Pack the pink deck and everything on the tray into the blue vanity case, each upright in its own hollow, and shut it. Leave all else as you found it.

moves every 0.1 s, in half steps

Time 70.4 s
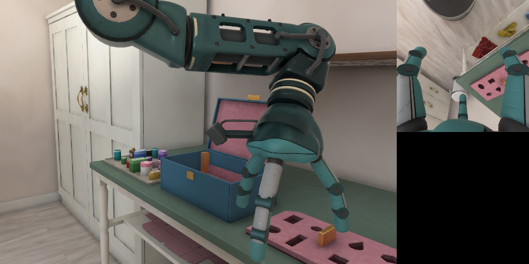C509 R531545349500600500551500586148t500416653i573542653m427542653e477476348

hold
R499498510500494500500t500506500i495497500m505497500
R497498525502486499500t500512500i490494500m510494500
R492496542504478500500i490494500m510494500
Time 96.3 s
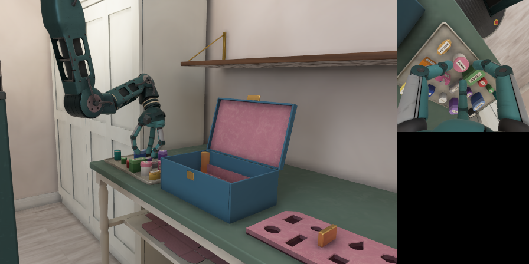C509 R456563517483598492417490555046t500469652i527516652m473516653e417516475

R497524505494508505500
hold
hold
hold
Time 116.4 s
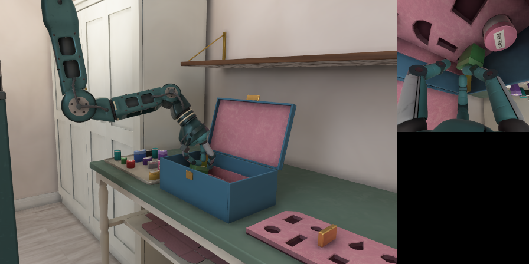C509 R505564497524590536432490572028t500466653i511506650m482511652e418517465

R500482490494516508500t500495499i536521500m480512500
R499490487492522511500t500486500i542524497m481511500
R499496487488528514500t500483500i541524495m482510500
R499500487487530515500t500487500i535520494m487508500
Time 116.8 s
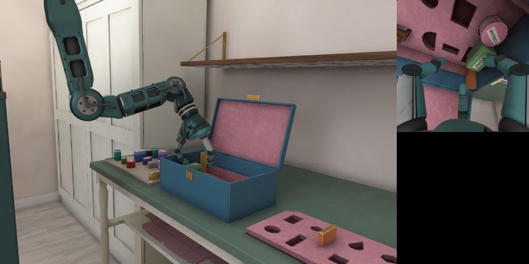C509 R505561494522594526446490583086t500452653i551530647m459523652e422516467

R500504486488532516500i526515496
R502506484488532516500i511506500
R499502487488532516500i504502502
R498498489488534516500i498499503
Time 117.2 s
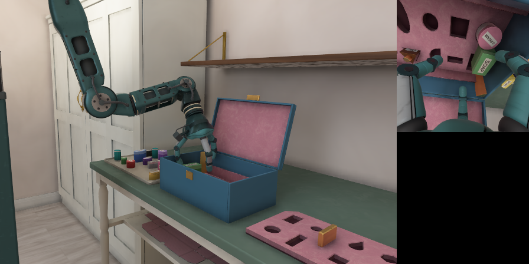C509 R506562489516598514467493594103t500447652i564537648m454526652e430514471

R499498492488534516500i494496504
R501502491487534515500i492495504
R505504489487532515500i490494503
R504506488490528515500i489493503
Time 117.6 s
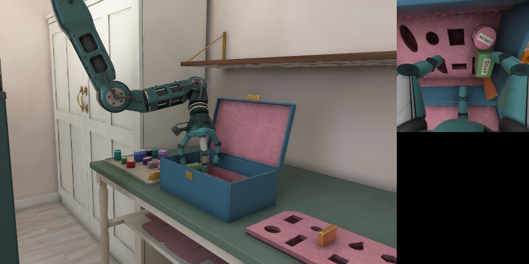C509 R506563487509600503487498599098t500447652i558533651m454527652e439511475

R504508488492522511500i488493502
R503508490494516505500i488493501
R502506494496508502500i487493501
Ri488493501
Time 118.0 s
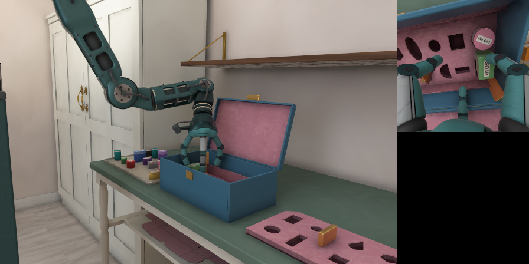C509 R506563485502600499499501600092t500447652i549528652m454527652e444508477

Ri489494500
Ri491495500
hold
hold
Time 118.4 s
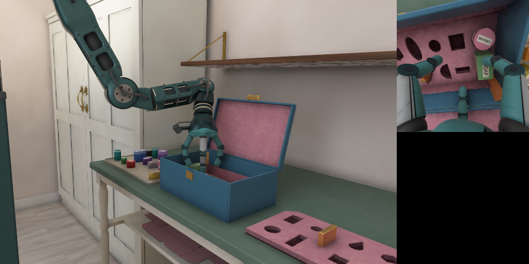C509 R506563485502600499499501600087t500447652i543525652m454527652e445508477

hold
R499496502501496498500t500503500i494497500m502499500
R498488503504490498500t500508500i492495500m507496500
R494484508507484500500t500512500i490494500m510494500
R490482510510478503500t500512500i490494500m510494500
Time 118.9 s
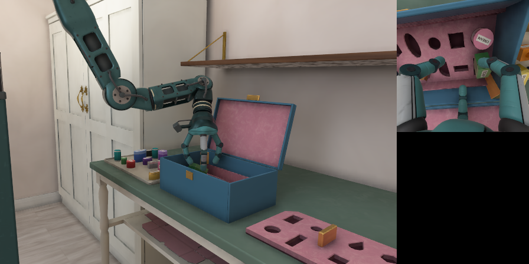C509 R506561486502600502493498600073t500454652i536521652m459524653e443509476

R488482514513474502500t500512500i492495500m510494500
R488484516514472500500t500511500i496498500m511494500
R488488516515470503500t500505500i497499500m505497500
R490488515515470503500t500504500m505497500
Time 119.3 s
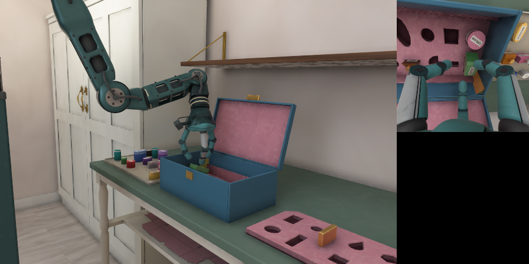C509 R503558490499599512472488595050t500467652i528516652m470517653e439511474

R490490515516470502500t500503499i496498499m503498499
R488490514516470502500t500506499i492495498m508496498
R488490514515470503500t500501500i499499500m502499500
R490490515515470503500t500499501i502501501m499500501
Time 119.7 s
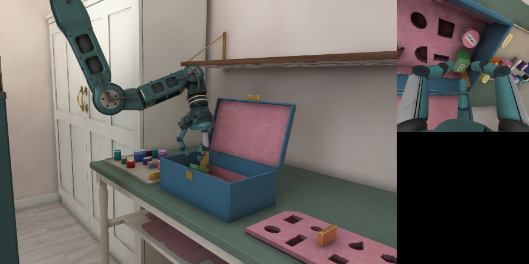C509 R500555493493597523452477585039t500471652i523513651m476514651e436512472

R491492513515472503500
R492496511513476502500
R494500508510482503500
R495500507506488502500
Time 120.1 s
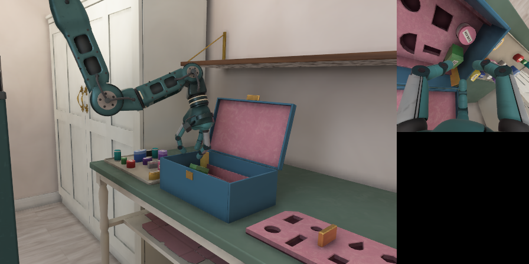C509 R498554495487595529439469573045t500469653i526515652m473516653e435513471

R498500503504494501500
hold
R500502500500500500500
hold
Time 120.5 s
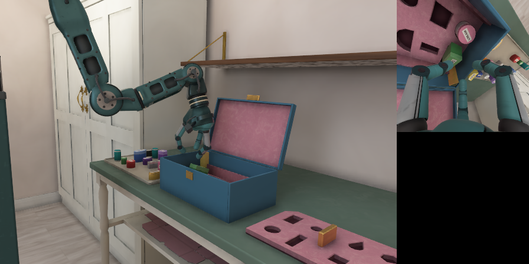C509 R498554496485594531436467569045t500469653i527515652m473516653e435513470

R500500500t500492500i496498501m504498500
Rt500491500m504498501
Rt500491500
Rt500491500i496498501m504498501
